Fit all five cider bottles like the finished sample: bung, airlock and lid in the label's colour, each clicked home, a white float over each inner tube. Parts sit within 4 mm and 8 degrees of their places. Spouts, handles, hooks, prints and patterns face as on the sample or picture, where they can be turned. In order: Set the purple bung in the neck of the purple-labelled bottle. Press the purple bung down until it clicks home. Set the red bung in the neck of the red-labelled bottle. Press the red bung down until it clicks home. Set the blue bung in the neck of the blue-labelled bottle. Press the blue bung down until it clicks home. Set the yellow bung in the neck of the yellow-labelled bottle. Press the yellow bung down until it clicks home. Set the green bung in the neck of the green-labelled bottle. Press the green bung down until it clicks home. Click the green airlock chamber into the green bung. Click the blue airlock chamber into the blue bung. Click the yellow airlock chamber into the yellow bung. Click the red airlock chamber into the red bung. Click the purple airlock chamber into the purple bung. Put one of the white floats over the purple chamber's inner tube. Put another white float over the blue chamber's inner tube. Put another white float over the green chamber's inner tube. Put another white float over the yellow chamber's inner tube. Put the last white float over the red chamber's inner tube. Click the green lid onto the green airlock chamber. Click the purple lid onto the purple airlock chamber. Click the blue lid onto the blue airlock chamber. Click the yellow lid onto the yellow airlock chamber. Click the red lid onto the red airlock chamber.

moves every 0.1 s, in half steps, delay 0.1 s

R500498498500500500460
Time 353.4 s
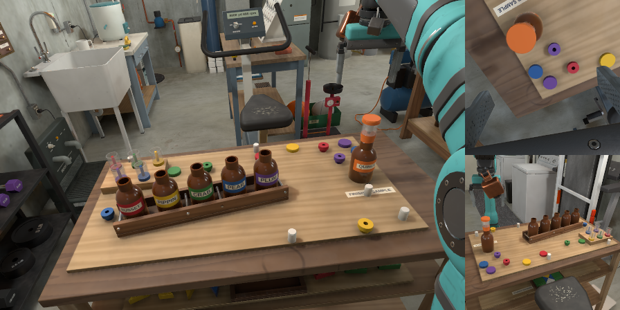C534 R577568421500600500401500516110

R498508500500500500460
R498522502500498500460
R493550507500496500473
R492578513500492500500
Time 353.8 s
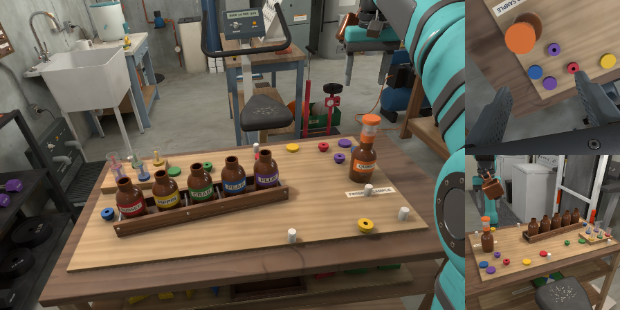C534 R576570421500600500401500516056

R489604516500490500500
R487622520500488500500
R487630520500486500500
R487632520502484500500
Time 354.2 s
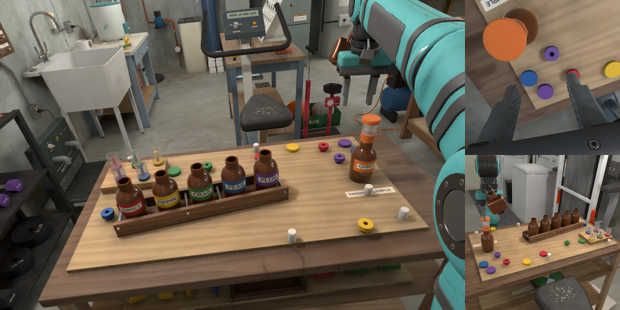C534 R575586424500600500401500511049

R487632518502484500500
R489630516502486500500
R490620515500488500500
R492606511500490500500
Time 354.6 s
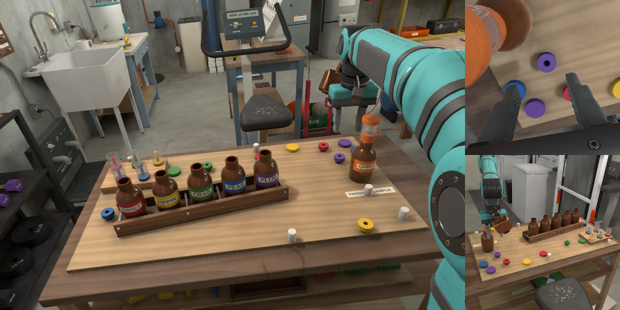C534 R573608428500600500400500502049

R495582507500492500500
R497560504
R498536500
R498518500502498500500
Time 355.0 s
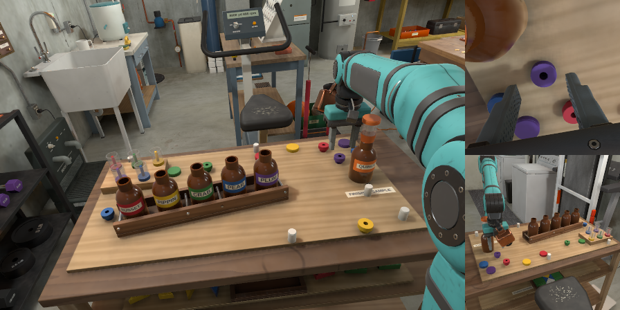C534 R572621429500600500400500498049

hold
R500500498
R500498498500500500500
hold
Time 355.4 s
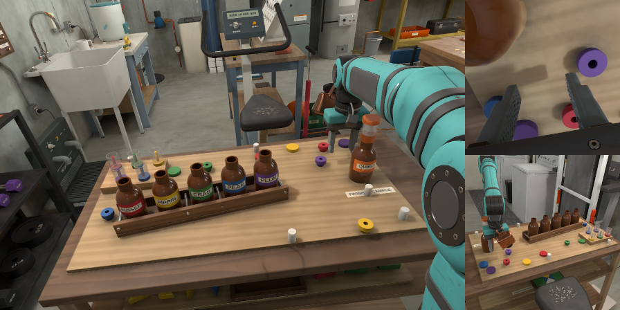C534 R572623429500600500400500497049

R496496497
R482494497
R462490494
R438492492
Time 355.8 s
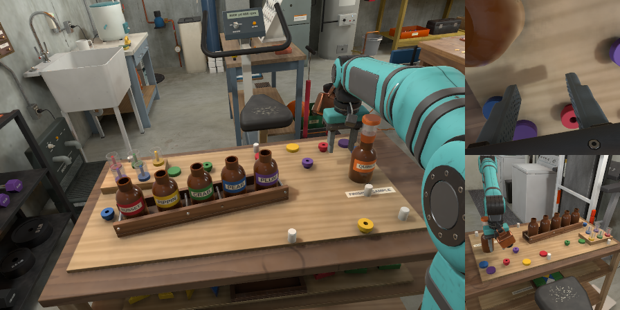C534 R571623429500600500400500497049

R427494490
R433500489
R449504492
R471504493
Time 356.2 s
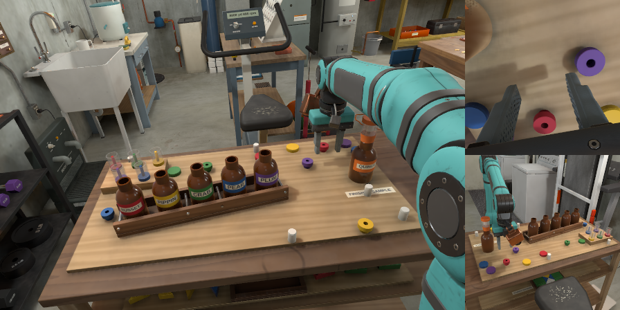C534 R560623428500600500400500497049

hold
R496498497
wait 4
R501496496
hold
R501494496
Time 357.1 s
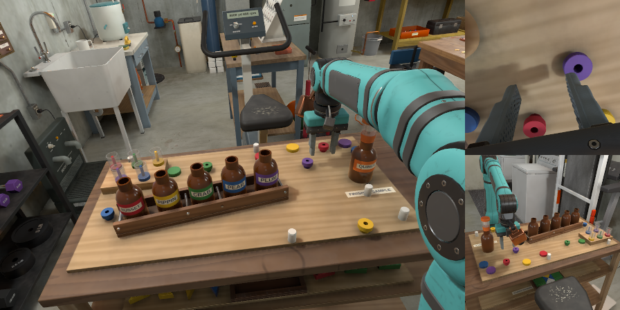C534 R557623427500600500400500497049

hold
hold
hold
R498498498
R488494498
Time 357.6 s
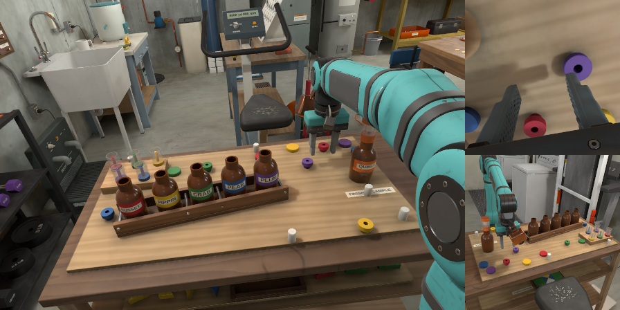C534 R557623427500600500400500497049

R474492496
R456492495
R447496491
R449500492
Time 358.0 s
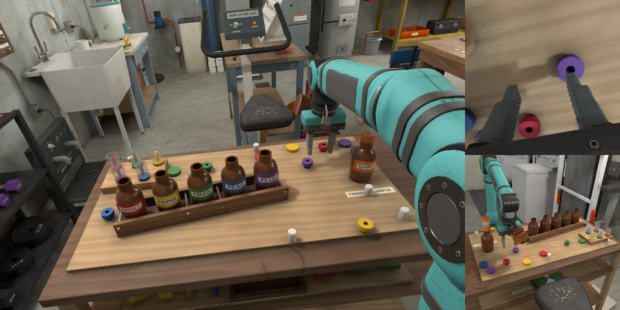C534 R554622427500600500400500497049

R462504494
R476504496
hold
hold
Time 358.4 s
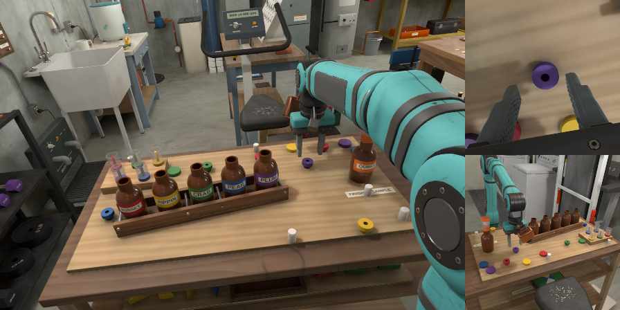C534 R547623426500600500400500497049

hold
hold
R502510498
R502522498
R500534498
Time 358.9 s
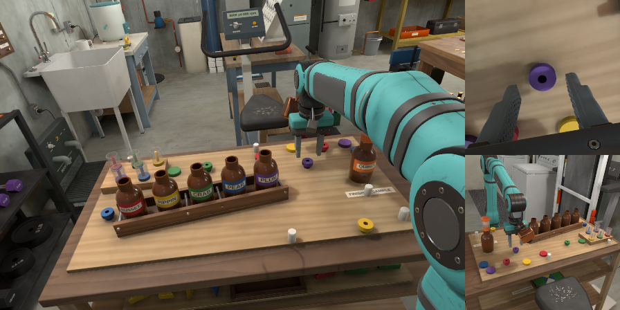C534 R547624426500600500400500497049

R500536498
R500528498
R500518498
hold
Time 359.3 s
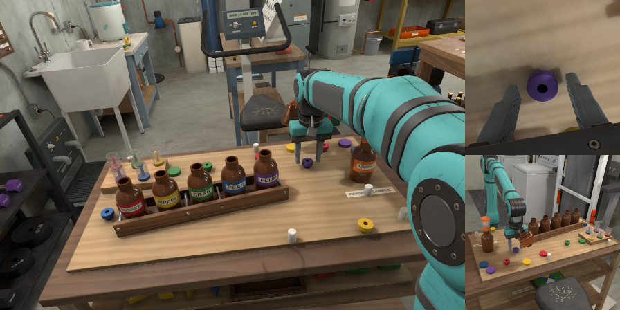C534 R547629426500600500400500497049

R500502498
hold
R500498498500500500460
R500498498500500500460
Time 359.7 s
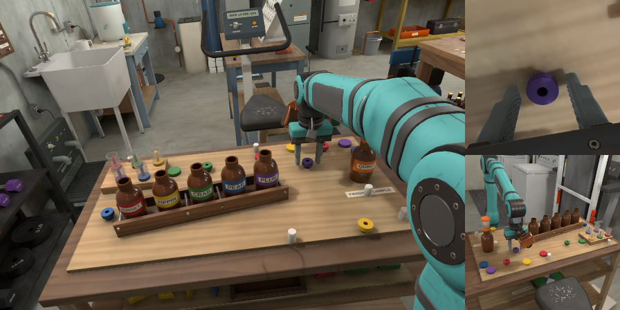C534 R547630426500600500400500497048

R500498498500500500461
hold
R500492498
R500480498
R497464493500498500500
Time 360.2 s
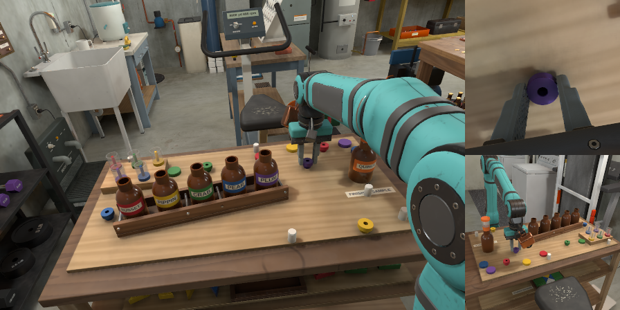C534 R547630426500600500400500497030

R488448488500494500500
R472432475500488500500
R453414462500480500500
R437400449500472500500
